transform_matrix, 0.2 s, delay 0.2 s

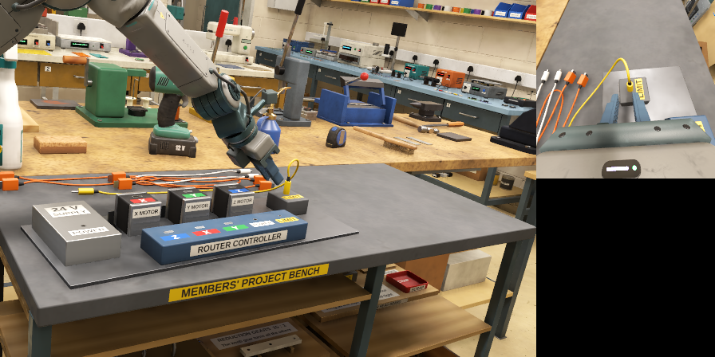R 782 28 80, 71 4 -70, 7 -100 1, 24. Base. Camera 110 -858 398, 58 77 -28, 82 -56 15
matrix: 0.701 0.073 0.709 0.782 0.060 -0.997 0.043 0.028 0.710 0.012 -0.704 0.080; gripper: 0.024
base: 0.000 0.000 0.000

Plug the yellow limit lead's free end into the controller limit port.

matrix: 0.926 0.021 0.376 0.683 0.023 -1.000 0.000 0.071 0.376 0.008 -0.927 0.105
